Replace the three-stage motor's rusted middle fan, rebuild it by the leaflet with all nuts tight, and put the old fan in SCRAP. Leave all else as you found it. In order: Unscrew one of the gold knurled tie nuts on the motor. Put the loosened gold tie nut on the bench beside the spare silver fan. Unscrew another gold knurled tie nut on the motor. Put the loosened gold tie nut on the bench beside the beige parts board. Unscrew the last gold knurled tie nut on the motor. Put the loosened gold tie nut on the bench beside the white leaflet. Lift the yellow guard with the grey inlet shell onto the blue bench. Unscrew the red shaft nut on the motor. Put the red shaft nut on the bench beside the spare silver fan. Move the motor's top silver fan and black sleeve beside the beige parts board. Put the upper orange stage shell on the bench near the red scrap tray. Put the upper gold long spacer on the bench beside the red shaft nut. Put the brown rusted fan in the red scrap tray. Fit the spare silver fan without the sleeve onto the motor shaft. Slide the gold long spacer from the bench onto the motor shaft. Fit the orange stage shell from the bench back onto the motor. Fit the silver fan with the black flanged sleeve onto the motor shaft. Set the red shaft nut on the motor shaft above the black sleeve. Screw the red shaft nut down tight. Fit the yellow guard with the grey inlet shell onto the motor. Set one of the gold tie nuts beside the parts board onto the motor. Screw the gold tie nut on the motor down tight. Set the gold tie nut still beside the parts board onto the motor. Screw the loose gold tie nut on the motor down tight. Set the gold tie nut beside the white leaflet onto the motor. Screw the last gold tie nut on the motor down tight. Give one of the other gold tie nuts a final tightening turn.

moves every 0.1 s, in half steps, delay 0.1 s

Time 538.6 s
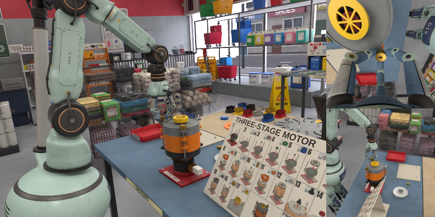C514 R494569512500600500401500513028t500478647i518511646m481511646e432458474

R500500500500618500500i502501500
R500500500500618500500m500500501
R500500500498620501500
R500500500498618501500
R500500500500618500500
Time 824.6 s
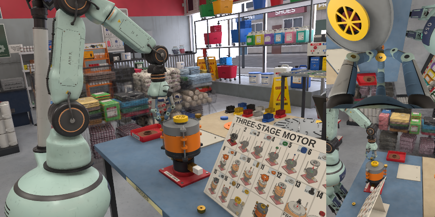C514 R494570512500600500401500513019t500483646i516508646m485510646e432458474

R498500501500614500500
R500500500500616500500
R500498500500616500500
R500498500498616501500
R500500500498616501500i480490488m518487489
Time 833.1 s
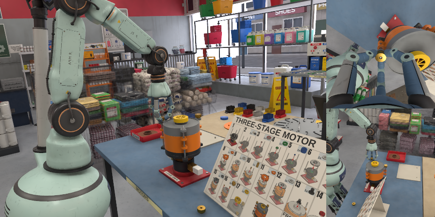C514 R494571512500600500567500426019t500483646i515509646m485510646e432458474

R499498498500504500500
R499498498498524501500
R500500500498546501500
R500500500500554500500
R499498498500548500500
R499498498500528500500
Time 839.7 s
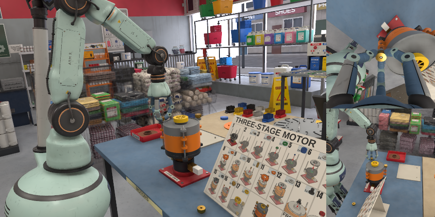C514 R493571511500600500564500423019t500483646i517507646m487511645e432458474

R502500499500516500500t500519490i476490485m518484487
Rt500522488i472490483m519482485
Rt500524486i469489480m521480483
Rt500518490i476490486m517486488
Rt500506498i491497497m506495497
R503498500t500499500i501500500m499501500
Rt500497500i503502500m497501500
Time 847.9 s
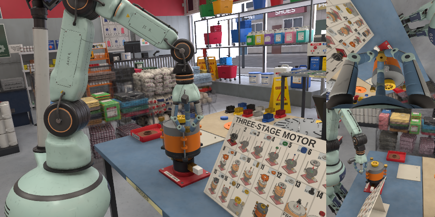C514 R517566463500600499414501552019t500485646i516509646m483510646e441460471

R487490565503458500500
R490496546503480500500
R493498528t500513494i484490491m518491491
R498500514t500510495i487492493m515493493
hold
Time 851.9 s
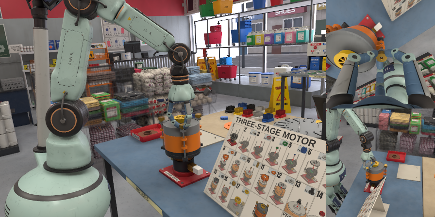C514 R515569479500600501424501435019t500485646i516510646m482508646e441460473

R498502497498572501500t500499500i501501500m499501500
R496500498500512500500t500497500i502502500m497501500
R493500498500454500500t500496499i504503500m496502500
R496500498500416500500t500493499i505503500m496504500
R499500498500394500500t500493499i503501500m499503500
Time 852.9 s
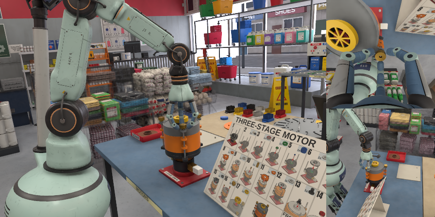C514 R514569479500600500514500401033t500475646i521512647m478512646e440460473

R500500500500384500500
R500500500500386500500
R500500500501386502500
R500500500501386502500
R502500499500386500500
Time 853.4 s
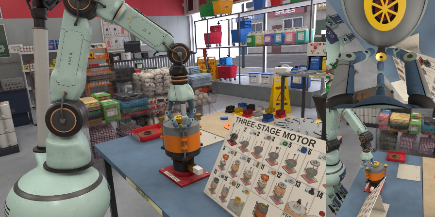C514 R514569479500600500594500467033t500475646i521512647m478512646e440460473

R500500500502386499500
R500500500500384500500
R500500500500386500500
R501500502500384500500
R500500500500386500500
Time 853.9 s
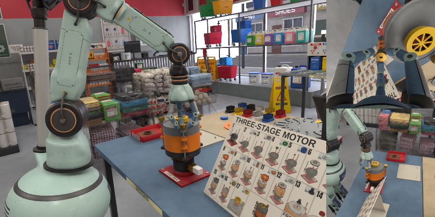C514 R514569479500600500565500576033t500475646i521512647m478512646e440460473

R500500500500386500500
R500500500500386500500
R500500500500384500500
R500500500500386500500
R500500500500386500500
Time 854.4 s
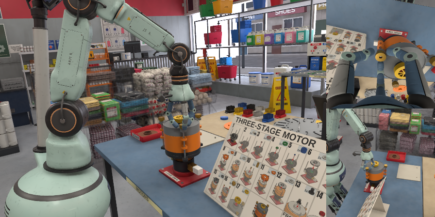C514 R514569479500600500473500596033t500475646i521512647m478512646e440460473

R500500500500386500500
R500500500502388499500t500504501i495497500m504498501
R500500500502404499500
R500500500500424500500t500504500m504498500
R500500500500458500500t500506500i495497500m505497500
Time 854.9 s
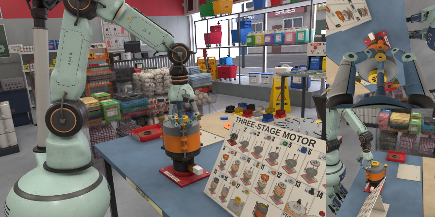C514 R514569479500600500405500531026t500479647i517510647m481511647e440460473

R500500500500486500500i499499500m506497500
Rt500501500i498498499m502499499
Rt500506497i491493495m509495495
R500500500500506500500t500511494i484490491m515492491
R500500500500530500500t500512494
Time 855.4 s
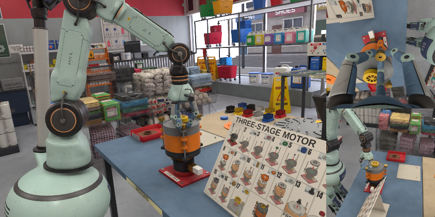C514 R514569479500600500402500521021t500481647i515509647m484509647e440460473

R500500500500560500500
R500500500500588500500t500510495m514491492
R500500500500606500500
R500498500500614500500t500512494i482491490m515489491
R500498500500616500500t500513494i481490489m517488490
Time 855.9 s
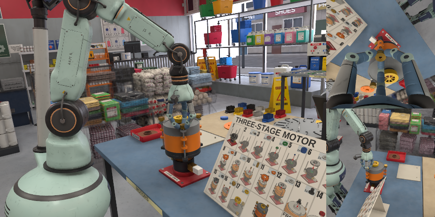C514 R514569479500600500440500580020t500482646i515509647m485510646e440460473

R499500498498612501500t500515492i479489487m519488488
R499500498498612501500
R500498500500614500500
R499498498500616500500t500514493m518487488
R499498498500614500500
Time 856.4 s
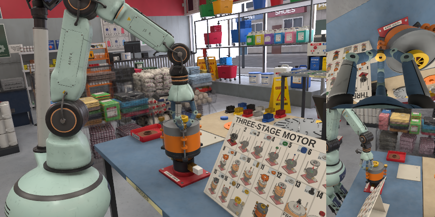C514 R514570479500600500543500590020t500482646i515509646m485510646e440460473

R499498498500614500500
R499498498500616500500
R499498498500616500500
R499498498500614500500
R499498498500614500500
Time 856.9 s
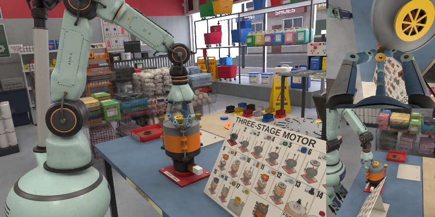C514 R514570479500600500600500495019t500482646i515509646m485509646e440460473

R499498498500618500500
R499498498500616500500i478490488m518487489
R499498498500614500500
R499498498500614500500
R499498498500614500500
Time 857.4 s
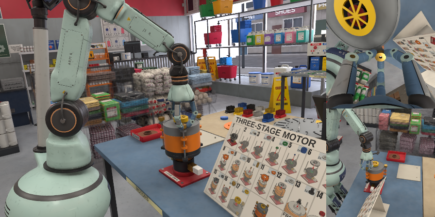C514 R514570479500600500550500414019t500482646i515509647m485509646e440460473

R500498500500614500500
R500498500501614502500
R499498498501616502500
R500498500498616501500
R498498501498612501500t500512495i484493491m514491492
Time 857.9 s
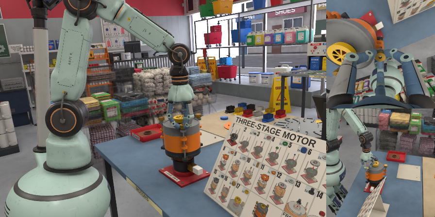C514 R514570479500600500448500415020t500482646i514509646m484509646e441460473

R498498501500598500500t500504499i494497498m505497498
R500500500500570500500t500499500i501500500m499501500
R500500500500514500500t500497500i503501500m497502500
R500500500500454500500t500496499i504502499m496502499
R500500500500414500500
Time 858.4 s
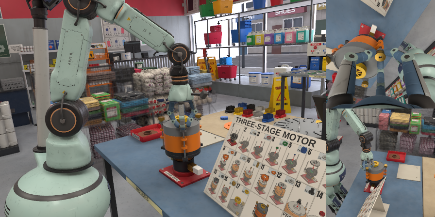C514 R514570479500600500416500446026t500478646i517510647m482511646e441460473

R500500500500396500500m498501500
R500500500500388500500t500499500i503502500
R500500500500386500500t500499501m499501501
R500500500502384499500
R500500500502386499500
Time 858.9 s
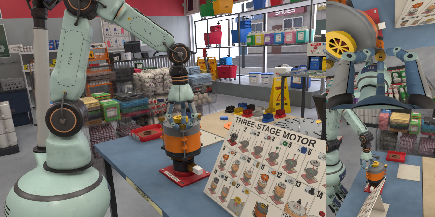C514 R514570479500600500493500400032t500476646i521512646m479512647e441460473

R500500500500384500500
R500500500500384500500
R500500500500384500500
R500500500500384500500
R500500500500386500500
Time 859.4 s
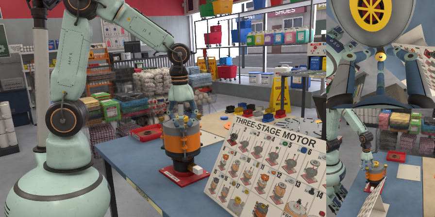C514 R514570479500600500585500448033t500476647i521512646m479512647e440460473

R500500500500384500500
R500500500500384500500
R500500500500386500500
R500500500500386500500
R500500500500384500500
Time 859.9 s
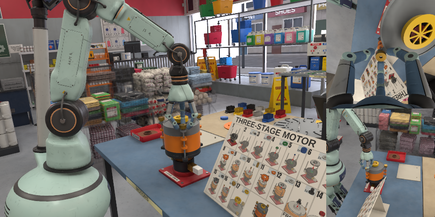C514 R514570479500600500586500550033t500476647i521512646m479512647e440460473

R500500500500384500500
R500500500500386500500
R500500500500384500500
R500500500500386500500
R500500500500384500500
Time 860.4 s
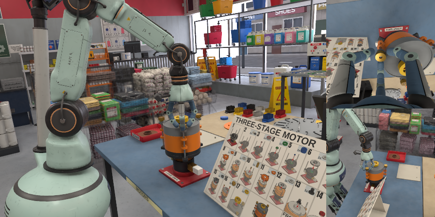C514 R514570479500600500495500600033t500476647i521512646m479512647e440460473

R500500500500384500500
R500500500500386500500
R500500500500386500500t500505500i496498500m505497500
R500500500500404500500
R500500500500424500500t500505500
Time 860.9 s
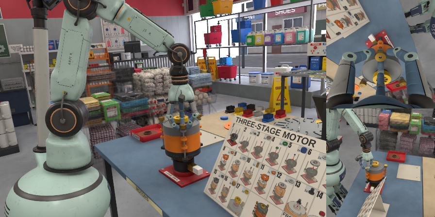C514 R514570479500600500410500544029t500478647i520512646m481511647e441460473

R500500500500458500500t500505500i496498500m505497500
R500500500500486500500t500501500m501500500
Ri496498500
Rt500504498i497498498m506497497
R499500498500506500500t500510496i491494495m513493494
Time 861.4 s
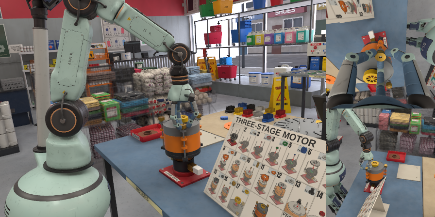C514 R514570479500600500402500519023t500481647i516510647m483510647e441460473

R500500500500530500500t500514494i487492492m518490491
R500500500500560500500m517490491
R499500498500588500500m515490491
R499500498500606500500i486494493
R499500498500614500500t500513494m516489491
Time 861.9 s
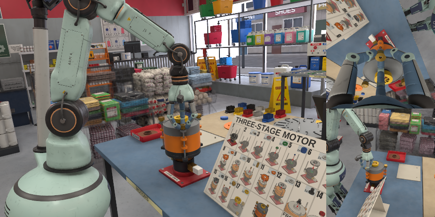C514 R514570479500600500424500565020t500482647i516508646m485510647e441460473

R499498498500614500500t500515493i484492491m517488489
R500500500500614500500t500516492i482491490m520486488
R500500500500616500500t500517492i481490489m521486487
R500498500500614500500m520486487
R500498500501616502500
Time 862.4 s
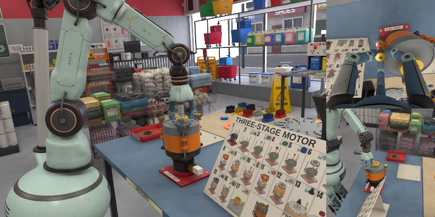C514 R514570479500600500532500595019t500483646i515509646m485510647e440460473

R500500500501616502500
R500500500498614501500
R500498500498616501500
R500500500500616500500
R500500500500616500500
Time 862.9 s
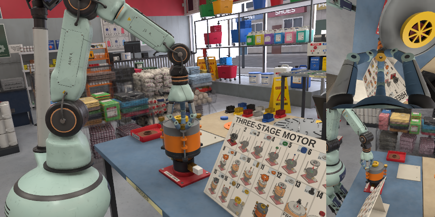C514 R514570479500600500599500515019t500483647i515509646m485509647e441460473

R500498500500616500500
R499500498500614500500
R499500498500614500500
R500498500500614500500
R499500498500616500500m519485487
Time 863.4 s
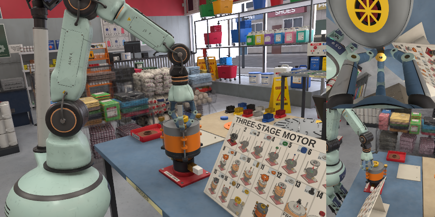C514 R514570479500600500568500427019t500483647i516509646m485509647e441460473

R499500498500614500500
R499498498500616500500
R499498498500614500500
R499500498498614501500
R499500498498616501500
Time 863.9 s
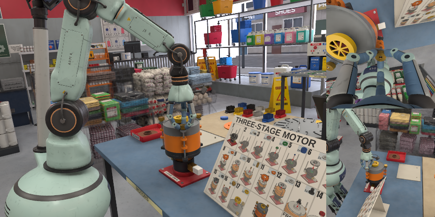C514 R514570479500600500457500410019t500482647i515509646m485509646e441460473

R499500498500612500500t500513494i485493493m515489492
R499498498500598500500t500504498i495498498m505496498
R500498500498570501500t500499500i501500500m499501500
R500500500500512500500t500497500i503502500m498502500
R500500500500454500500t500495500i504503500m496502499
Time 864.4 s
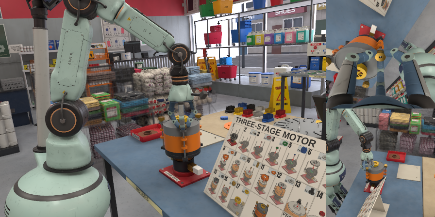C514 R514570479500600500408500460023t500481647i517509646m483510647e441460473

R500500500500416500500t500494499i506504500m495503499
R500500500500394500500i503502500
R500500500500388500500t500499499m498501500
R500500500500384500500
R500500500502386499500t500501500
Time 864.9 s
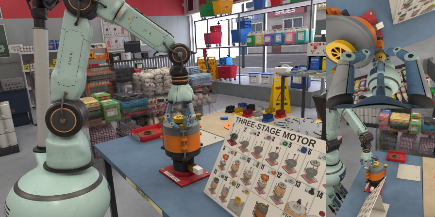C514 R514570479500600500482500402034t500475646i521512646m478512646e441460473

R500500500502384499500
R500500500500386500500
R500500500500386500500
R500500500500384500500
R500500500500384500500
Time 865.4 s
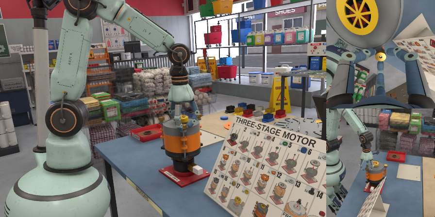C514 R514570479500600500572500431033t500476646i521512646m478512646e441460473

R500500500500386500500
R500500500500386500500
R500500500500386500500
R500500500500384500500
R500500500500384500500
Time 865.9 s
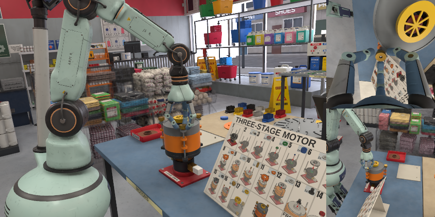C514 R514570479500600500591500541033t500476646i521512646m478512646e441460473

R500500500500386500500
R500500500500384500500
R500500500500384500500
R500500500500384500500
R500500500500384500500
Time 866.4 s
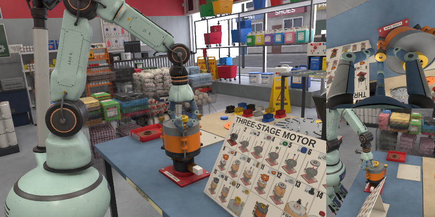C514 R514570479500600500507500600033t500476646i521512646m478512646e441460473

R500500500500384500500
R500500500500386500500
R500500500500384500500
R500500500500388500500t500504500i497498500m504498500
R500500500500404500500
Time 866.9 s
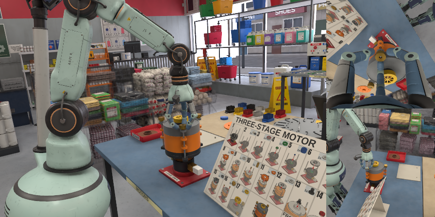C514 R514570479500600500420500560033t500476646i521512646m479512646e441460473

R500500500500426500500t500504500m504498500
R500500500500456500500t500504500i497498500m504498500
Rt500504500i497498500m504498500
Rt500499500i497498500m502499500
Ri496498501m500500499
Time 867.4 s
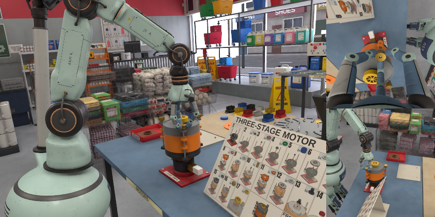C514 R514570479500600500402500519023t500481647i517510646m483510647e441460473

R499500498500506500500t500506497i494497497m508495496
R500500500500530500500t500513495i487493493m515491492
R500500500500560500500t500513495i487493492m516491492
R500500500500588500500
R500500500500606500500
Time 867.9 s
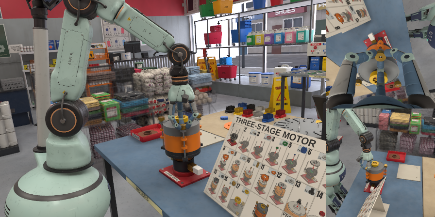C514 R514570479500600500418500557020t500482646i515508646m484509646e441460473

R500500500500614500500i486493492m515491492
R500500500500614500500t500513494i484492491m517489490
R500500500500614500500t500515493i482491489m519488488
R500500500500614500500i482490489m520488488
R500500500500616500500
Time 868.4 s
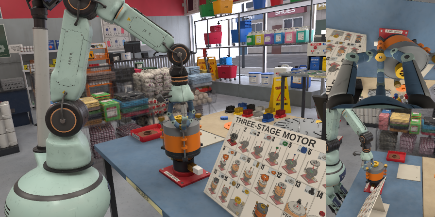C514 R514570479500600500511500599020t500482646i515509646m484510646e440460473

R500500500500616500500
R500500500501616502500
R500500500501616502500
R502500499500614500500
R499500498498616501500
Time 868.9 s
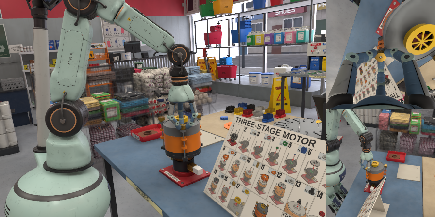C514 R514570479500600500593500536019t500482646i516508646m485510646e441460473

R499500498500616500500
R500500500500616500500i481491489m519487488
R500500500500614500500
R499500498500614500500
R499500498500618500500
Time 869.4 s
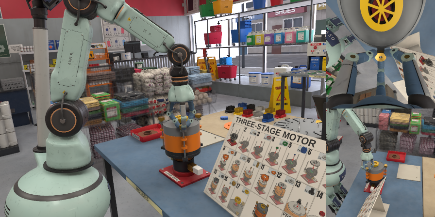C514 R514570479500600500576500435019t500482646i516509646m485510646e441460473

R499500498500616500500
R499500498500616500500
R499500498500616500500
R499500498500616500500
R499500498500616500500t500516492i481492489
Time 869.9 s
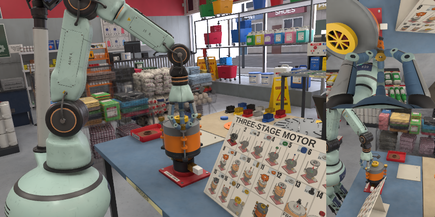C514 R514570479500600500488500401019t500482646i516508646m485509646e441460473

R499500498498616501500
R499500498498612501500t500512495i485494493m515491492
R499500498500594500500t500504498i495498498m505497498
R499500498500570500500t500499500i501500500m499501500
R500500500500514500500t500497500i503501500m498502500
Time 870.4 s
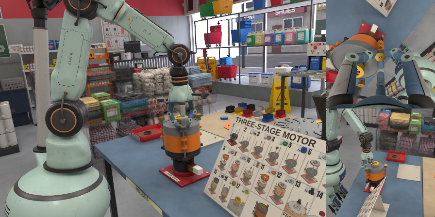C514 R514570479500600500411500455021t500481646i516509646m484509646e441460473

R500500500500456500500t500496500i504502500m497502500
R500500500500414500500
R500500500500394500500m498501500
R500500500500388500500t500499500i502501500m498501500
R500500500500386500500t500499500i501501500
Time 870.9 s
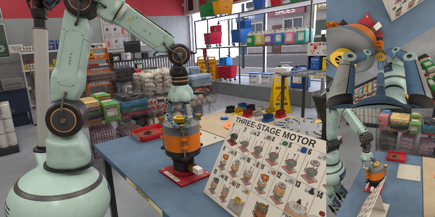C514 R514570479500600500452500412029t500477646i520511646m481512646e441460473

R500500500500386500500
R500500500500388500500m499500500
R500500500502388499500
R500500500502386499500
R500500500500386500500i501501500
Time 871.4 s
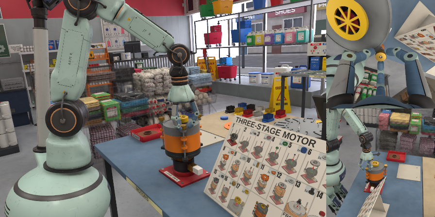C514 R514570479500600500562500421032t500476646i521511646m479512647e440460473

R500500500500384500500
R500500500500386500500
R500500500500388500500
R500500500500388500500
R500500500500386500500
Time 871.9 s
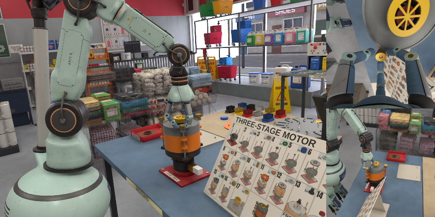C514 R514570479500600500598500518033t500476646i521512646m479512647e441460473

R500500500500388500500
R500500500500386500500
R500500500500386500500
R500502500500386500500
R500502500500386500500
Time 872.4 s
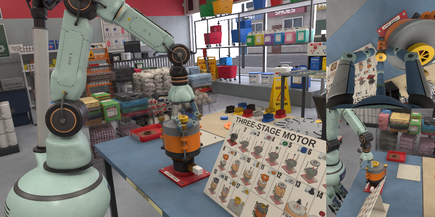C514 R514570479500600500533500595033t500476646i521512646m479512647e441460473

R500500500500386500500
R500500500500386500500
R500500500500384500500
R500500500500388500500
R500500500502390499500t500505500i497498500m504498500
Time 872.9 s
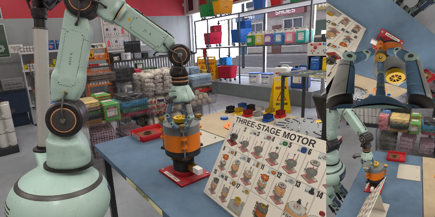C514 R514570479500600500432500574033t500476646i521512646m479512647e441460473

R500500500502404499500
R500500500500424500500t500505500i497498500m504497500
R500500500500458500500t500505500i496498500m504497500
R500500500500486500500t500499500m501500500
Rt500499500i496498501
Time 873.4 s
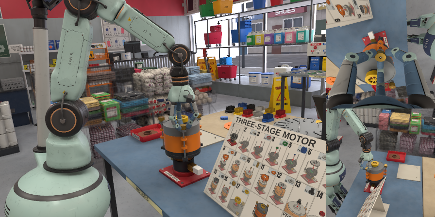C514 R514570479500600500403500526024t500481647i517510646m482510647e441460473

Rt500502499i500501500m502499499
R500500500500504500500t500509497i492496496m511494495
R500500500500530500500t500516493i484491490m519490490
R500500500500560500500t500516493i483490490m520489489
R500500500500586500500t500517491i481489488m521487487
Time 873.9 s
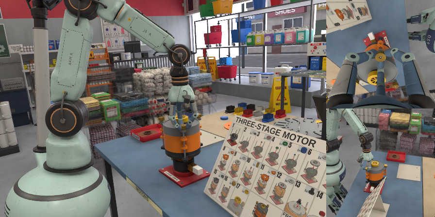C514 R514570479500600500412500547020t500482646i516508646m485510646e441460473

R499500498500602500500
R499500498498608501500t500518491i478490487m520485486
R499500498498610501500t500519490i476489485m523483484
R500500500500612500500t500521488i473487482m525482481
R500498500500610500500t500522487i472486481m527481480
